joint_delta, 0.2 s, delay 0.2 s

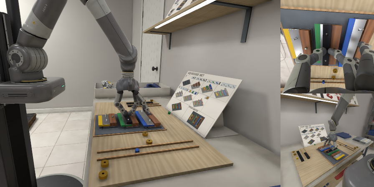R joints 16 26 12 121 -19 39 -14, 510 -49 71, 1 0 -100, 100 10 1, 3, tips 0 -15 176, 30 102 172, 0 12 178, -30 103 172. Torso joints 734. Base. Camera 449 -776 341, 16 96 -23, 99 -16 4

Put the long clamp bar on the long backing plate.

R500500500500500500500510t500495500i500522485m500505500r500521484 B500500500
